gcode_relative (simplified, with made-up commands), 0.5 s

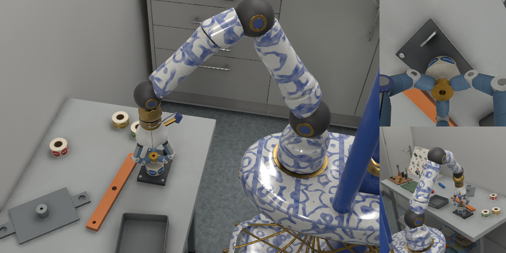R 477 111 61, 1 0 -100, -32 95 0, 23, tips 0 -20 132, 16 10 132, -17 10 132. Base. Camera 171 975 1152, 15 -67 -73, -98 -21 -1

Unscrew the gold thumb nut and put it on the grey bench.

G91 G1 X-0.6 Y0.3 Z1.5 A0.0 B0.2 C60.0 S7.9
